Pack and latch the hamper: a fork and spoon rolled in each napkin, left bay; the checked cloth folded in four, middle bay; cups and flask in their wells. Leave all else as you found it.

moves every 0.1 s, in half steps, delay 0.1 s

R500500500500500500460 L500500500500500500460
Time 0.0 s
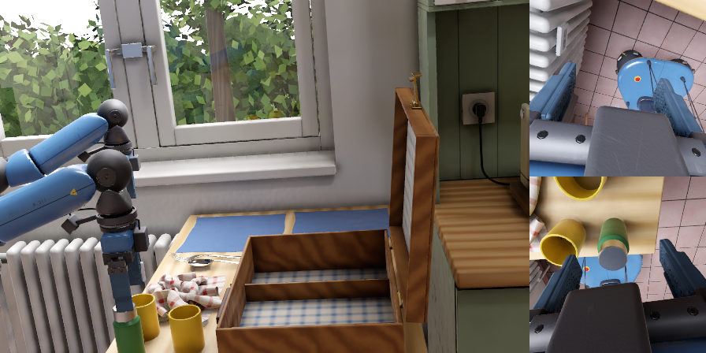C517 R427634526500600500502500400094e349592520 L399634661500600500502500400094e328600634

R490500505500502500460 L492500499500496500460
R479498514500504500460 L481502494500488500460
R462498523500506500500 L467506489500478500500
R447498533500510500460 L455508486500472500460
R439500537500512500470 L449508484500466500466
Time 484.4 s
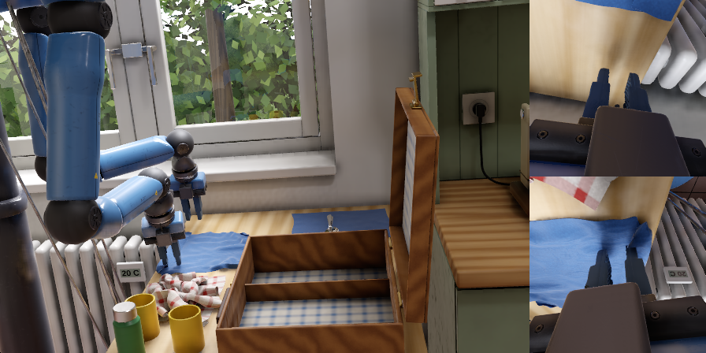C517 R428664630502596528401506488020e404598537 L435660699502597522400501505022e357604663

R511480491488474495500 L506472498498492498500
R513474491488474495500 L508470497496490498500
R517470491490472495500 L510470497496490498500
R519468492492470495500 L512470495496490500500
R522466494494472495500 L512470495494488500500
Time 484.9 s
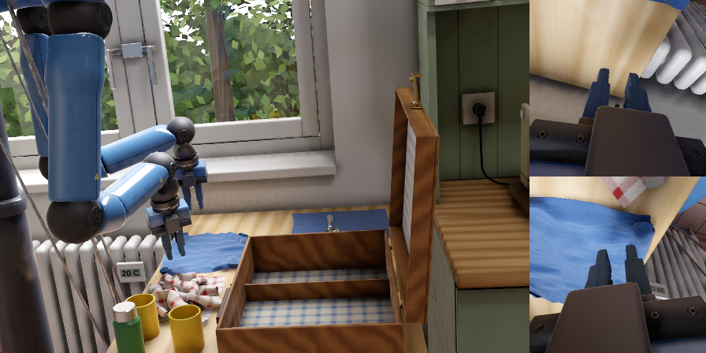C517 R432657627501598518408508463020e404600541 L437652698502598520400503496022e359604664

R524464496494472495500 L512468495494488499500
R524462496496470496500 L514466495494488499500
R522466496498474496500 L512472495496490498500
R516476499498482496500 L508480495496492498500
R508486499498490498500 L506488498
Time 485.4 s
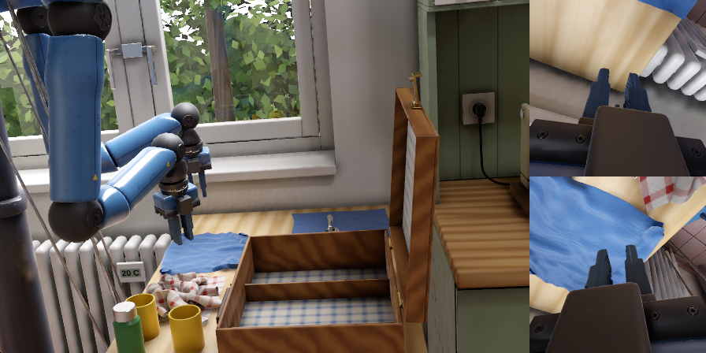C517 R438648626501599514421510440020e403601546 L440644697502599515401504486022e365604665

hold
hold
R500500500500500500500
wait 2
R520500502498494500506 L507502489498494500538
R541500507496486498500 L516506479494490500500
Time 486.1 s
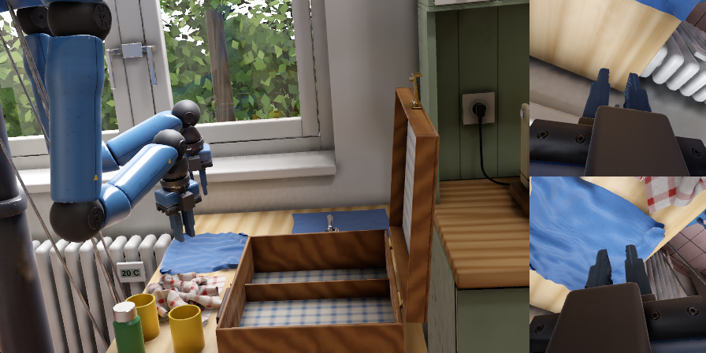C517 R439647626501599514423509437020e403601547 L441643696502599514401504484022e366604666

R563500513492480497500 L526510470492484499500
R582500515490474497500 L531514463490480499500
R590500517490472499500 L533518459490480499500
R591502512490472499500 L531518459490480499500
R591502510492472499500 L529518461492482501500
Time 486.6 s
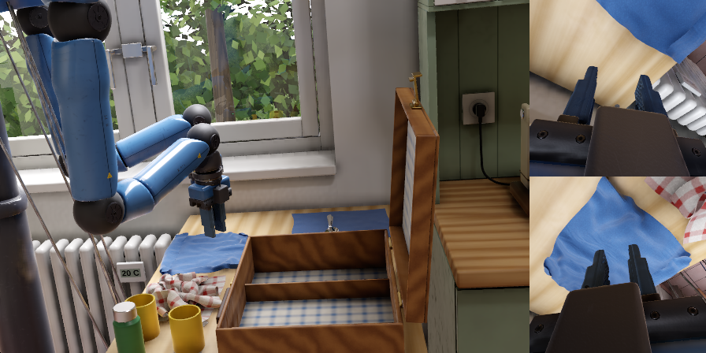C517 R459647630500600506439505421026e409604563 L448647687500600506405502468054e371604667

R589500509492472499500 L527518462492482501500
R589500507494472499500 L525518464494484499500
R589502505496474498500 L523520466496484498500
R590504500498474498500 L521520468498486500500
R590506498500474498500 L520520470498486500500
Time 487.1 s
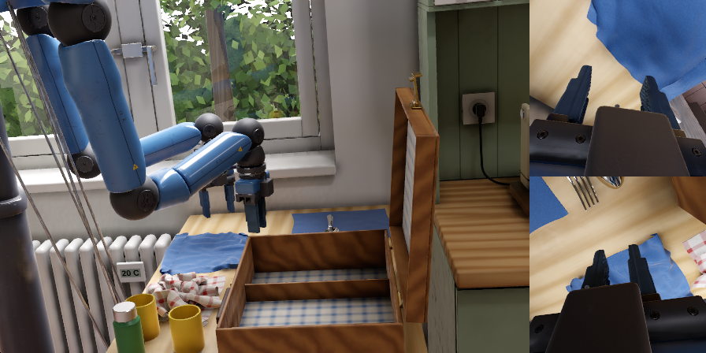C517 R484648631499600500461500408026e424604578 L455652677500600501412500453060e376604667

R590510498500474498500 L516520473498488500500
R588514499500474500500 L514518473500488500500
R586522497500476500500 L512520475500490498500
R582530495500480498500 L512524477500492498500
R566548497500486498500 L510532481500494500500
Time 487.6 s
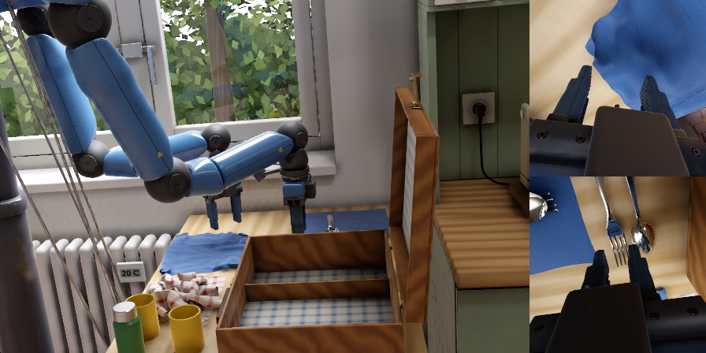C517 R508653631499600500484500401026e440599587 L459658670500600500418500443060e380603666

R546564498500492498500 L509536485500496500500
R524558498 L503528492
R508540499 L500516498
R500520500 L500506500
L498502500
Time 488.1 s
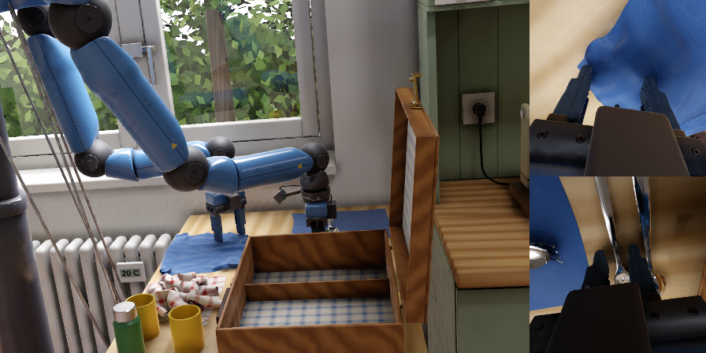C517 R517666630500600500490500401026e449595590 L461665667500600500419500441060e381603666

hold
hold
hold
L500500500
L500502500
L500504500
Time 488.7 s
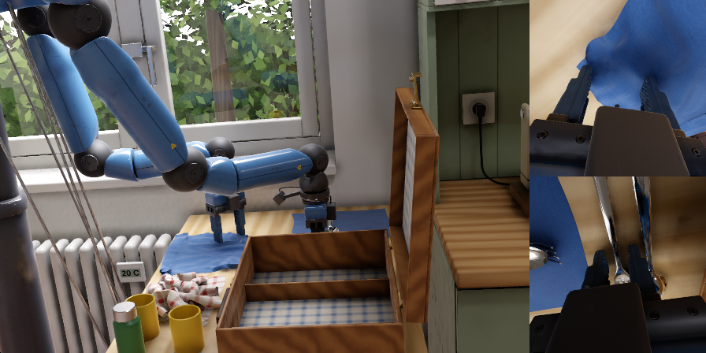C517 R517666630500600500489500401026e449595590 L461666667500600500419500441060e381603666

hold
L500502500
hold
hold
hold
